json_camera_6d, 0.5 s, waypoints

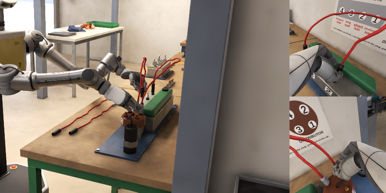R -34 41 1480, 64 49 60, 52 30 -80, 5, tips 16 35 134, 18 63 135, 7 49 67, -11 47 60. L -14 -30 1749, 35 85 -40, -85 10 -52, 4, tips 16 -37 134, 17 -65 135, 7 -49 67, -11 -47 60. Base. Camera 673, 6 -95 -31
{"right": {"position": [-0.034, 0.041, 1.480], "rotation": [0.570, -0.819, 0.064, 0.520, 0.299, -0.800], "gripper": 0.005, "thumb": [0.016, 0.035, 0.134], "index": [0.018, 0.063, 0.135], "middle": [0.007, 0.049, 0.067], "ring": [-0.011, 0.047, 0.060]}, "left": {"position": [-0.014, -0.030, 1.749], "rotation": [0.399, -0.524, -0.752, -0.847, 0.104, -0.521], "gripper": 0.004, "thumb": [0.016, -0.037, 0.134], "index": [0.017, -0.065, 0.135], "middle": [0.007, -0.049, 0.067], "ring": [-0.011, -0.047, 0.060]}, "base": [0.000, 0.000, 0.000]}

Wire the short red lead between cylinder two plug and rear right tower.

{"right": {"position": [-0.035, 0.058, 1.485], "rotation": [0.570, -0.819, 0.059, 0.520, 0.305, -0.797], "gripper": 0.000, "thumb": [0.011, 0.058, 0.126], "index": [0.021, 0.042, 0.127], "middle": [0.007, 0.049, 0.067], "ring": [-0.011, 0.047, 0.060]}, "left": {"position": [-0.016, -0.017, 1.753], "rotation": [0.402, -0.520, -0.753, -0.847, 0.102, -0.522], "gripper": 0.000, "thumb": [0.018, -0.054, 0.128], "index": [0.020, -0.048, 0.129], "middle": [0.007, -0.049, 0.068], "ring": [-0.011, -0.047, 0.059]}, "base": [0.000, 0.000, 0.000]}
